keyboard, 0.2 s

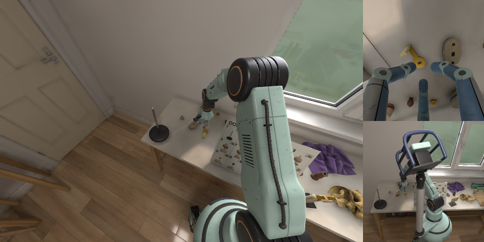R 151 679 505, 0 100 0, -14 0 99, 32, tips 0 -24 147, 21 12 147, -21 12 147. Base. Camera 790, 0 79 61, 100 0 0

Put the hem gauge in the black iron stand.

> d6 s9 e8
